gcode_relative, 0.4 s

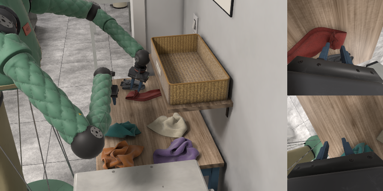R 481 10 901, 9 37 -93, 97 -25 -1, 43. L 636 233 841, -22 11 -97, -87 43 25, 35. Base. Camera 495 -1550 1871, 9 85 -52, 99 -12 -3

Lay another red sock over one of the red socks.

T1 G91 G1 X-0.1 Y0.1 Z0.0
T2 G91 G1 X-35.0 Y11.7 Z10.3 A-4.9 B-9.6 C0.4 S42.1
